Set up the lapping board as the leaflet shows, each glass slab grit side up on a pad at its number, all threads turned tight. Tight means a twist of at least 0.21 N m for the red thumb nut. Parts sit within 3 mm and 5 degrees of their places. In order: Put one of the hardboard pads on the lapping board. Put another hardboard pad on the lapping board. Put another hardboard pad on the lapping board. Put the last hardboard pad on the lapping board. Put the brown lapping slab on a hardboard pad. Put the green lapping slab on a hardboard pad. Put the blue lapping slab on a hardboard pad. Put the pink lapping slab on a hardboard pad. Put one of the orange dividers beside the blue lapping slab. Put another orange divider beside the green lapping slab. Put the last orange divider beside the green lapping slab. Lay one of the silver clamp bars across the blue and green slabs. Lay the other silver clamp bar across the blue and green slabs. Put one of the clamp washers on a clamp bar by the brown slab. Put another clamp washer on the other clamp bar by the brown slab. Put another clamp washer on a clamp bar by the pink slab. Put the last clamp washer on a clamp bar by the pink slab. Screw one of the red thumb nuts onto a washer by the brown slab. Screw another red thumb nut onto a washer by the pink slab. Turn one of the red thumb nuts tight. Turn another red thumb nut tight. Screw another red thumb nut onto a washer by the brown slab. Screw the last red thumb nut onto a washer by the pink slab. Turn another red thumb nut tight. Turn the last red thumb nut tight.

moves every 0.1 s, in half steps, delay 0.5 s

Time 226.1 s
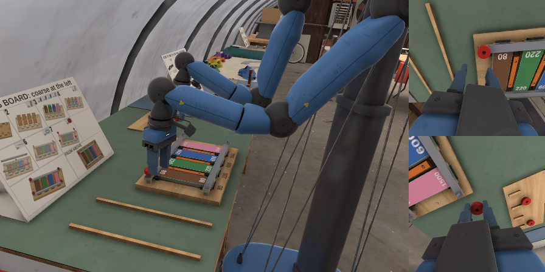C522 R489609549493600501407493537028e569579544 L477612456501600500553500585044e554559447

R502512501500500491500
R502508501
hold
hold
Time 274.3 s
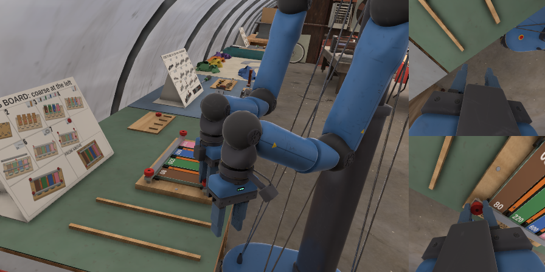C522 R516619448500600500467500595028e560572513 L525611389499600499588502548043e591577428

R503498499500610500500
R503498499500610500500
R501498498498608499500
R501498498498608499500
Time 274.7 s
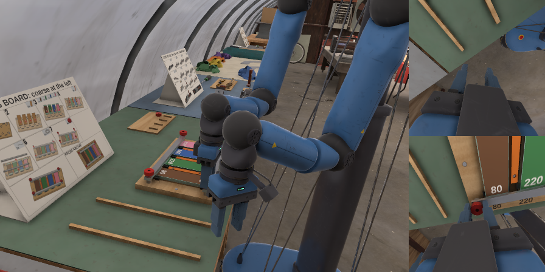C522 R516619448500600500548500588028e561572513 L525611389499600499588502548043e591577428

R501498498500602500510
R501498498500564500500
R501498498500522500500
hold
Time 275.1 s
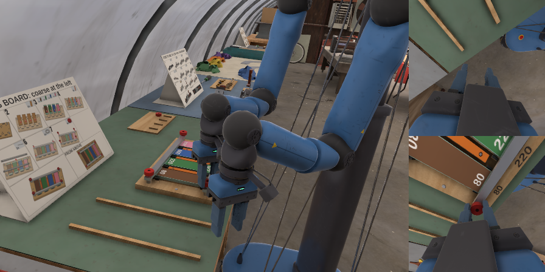C522 R516619448500600500597500524028e560572513 L525611389499600499588502548043e591577428

hold
R500500500
hold
hold
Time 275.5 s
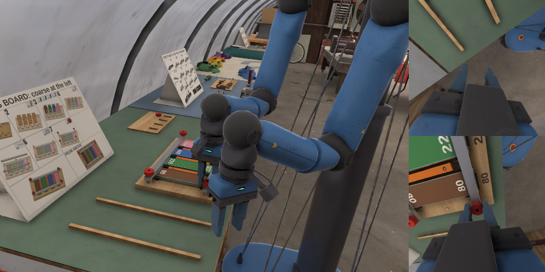C522 R516619448500600500594500466031e560572513 L525611389499600499588502548043e591577428

R500486500
R500472504497498501508
R493464526497492501500
R484466553499486502500
R472478583499476502500
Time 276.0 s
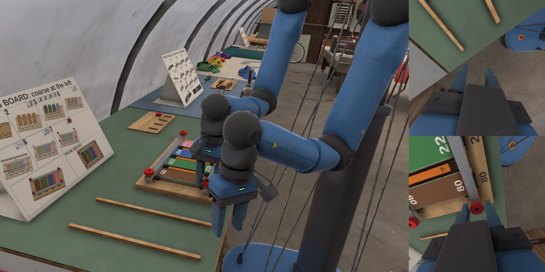C522 R516619448500600500594500466038e560572513 L525611389499600499588502548043e591577428

R465492609499468502500
R463500621499466502500
R463500621500466504500
R463500621502466505500
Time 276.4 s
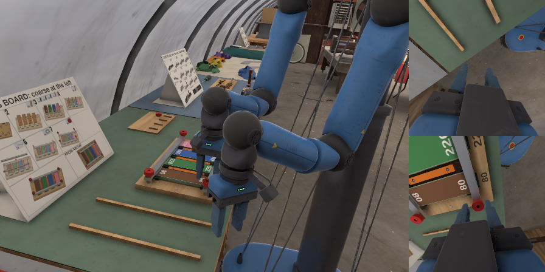C522 R515613452499600499595500470040e561573516 L525611389498600499588502548043e591577428

R463500621503464504500
R463500621503464502500
R461502620505466503500
R460502622505466503500
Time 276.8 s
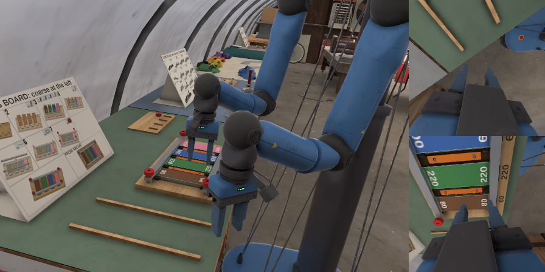C522 R507611475498600497600502492046e565577530 L525611389499600499588502548043e591577428

R462500623505466503500
R462500623506466501500
R462500623504464500500
R462500623504464500500
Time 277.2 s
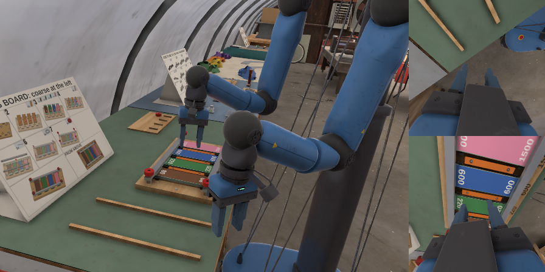C522 R499611501496600497598504519046e569579538 L525611389498600499588502548043e591577428

R462500623505466498500
R462500623505466498500
R460500622504464497500
R460500622504464497500
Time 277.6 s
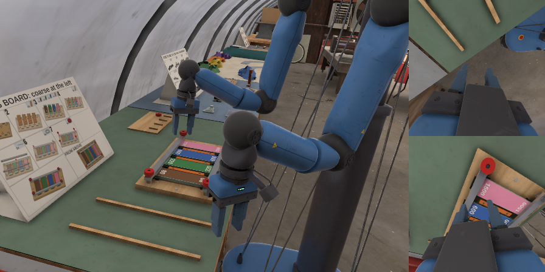C522 R491611528496600499590504544046e567579542 L525611389498600499588502548043e591577428

R462498623504466497500
R462498623501466498500
R462500623501466498500
R461500625503464499500
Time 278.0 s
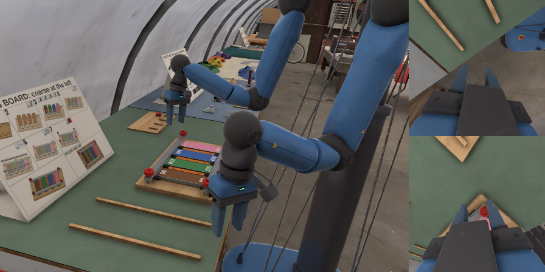C522 R483611555497600499575502566046e558577547 L525611389498600499588502548043e591577428

R462498623503464499500
R463500621502466501500
R464506615502468501500
R473528586502476501500
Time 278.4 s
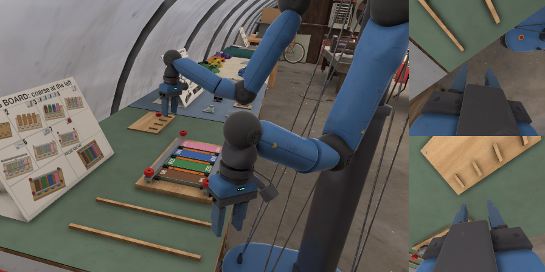C522 R475611581499600499555501584046e546572557 L525611389498600499588502548043e591577428

R483546552502484501500
R489544524
R496530507
R500518500
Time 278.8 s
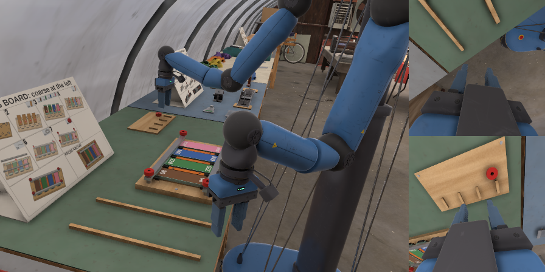C522 R467612607500600499531501595046e534562571 L525611389498600499588502548043e591577428

R500506500500500500500
hold
hold
hold
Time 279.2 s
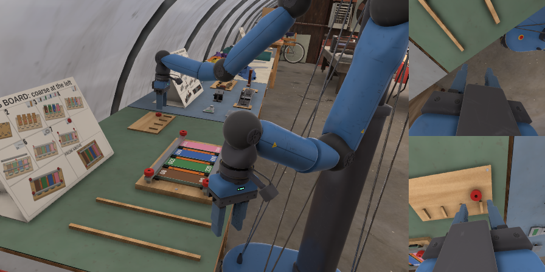C522 R463620617500600500522500598046e531558575 L525611389499600499588502548043e591577428

R490502501
R481508501
R483522502
R492536502
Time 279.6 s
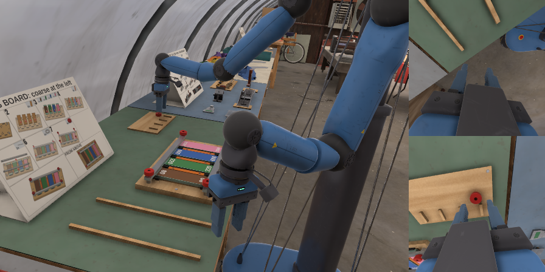C522 R463621617500600500522500598046e531558575 L525611389499600499588502548043e591577428

R496530503
R500518500
R500506500
hold
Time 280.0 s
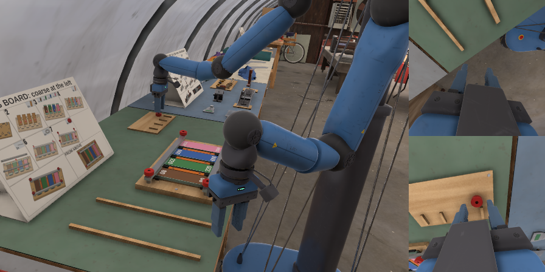C522 R461624617500600500522500598046e528555576 L525611389498600499588502548043e591577428

hold
R500500500500500500492
hold
hold
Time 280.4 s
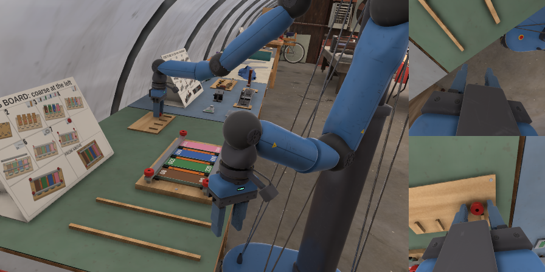C522 R460629618500600500522500598046e527554577 L525611389499600499588502548043e591577428

hold
hold
hold
hold
R500500500500500500492
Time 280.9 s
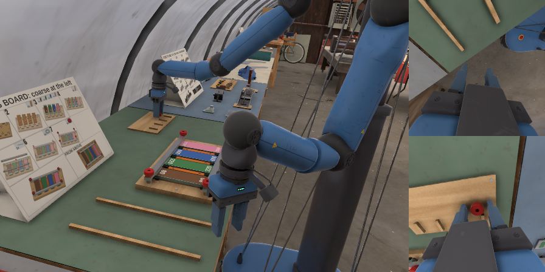C522 R460629618500600500522500598046e527554577 L525611389499600499588502548043e591577428

hold
R500498500500500500492
hold
hold
hold
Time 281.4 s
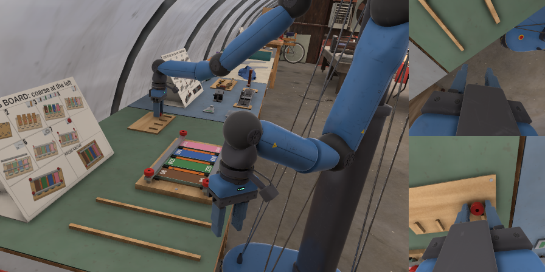C522 R460629618500600500522500598030e527554577 L525611389499600499588502548043e591577428

R500500500500500500492
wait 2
R502484501 L499500511499502502500
R503466499 L497500526499508502500
R509442491500496500500 L493500549499514502500
R518424480502488501500 L489500569499520502500
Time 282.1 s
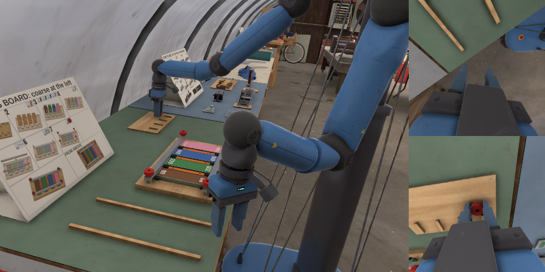C522 R460629618500600500522500598029e527554577 L525611389499600499588502548043e591577428

R538428457502476501500 L487502585499526502500
R557446435500464500500 L486500595499530502500
R572470419502454501500 L487502602500532500500
R581488408502446501500 L485502609503532499500
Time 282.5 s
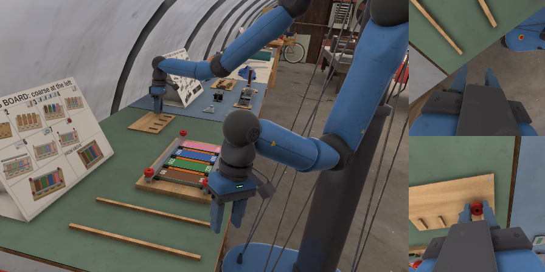C522 R461622617500600500521500598029e529556575 L524611395497600499590503543043e593577431

R586500403502444501500 L485502613503534499500
R586502403503444504500 L484502615501534498500
R587502402503444504500 L486502604501530498500
R587502402503444502500 L488502587503526499500
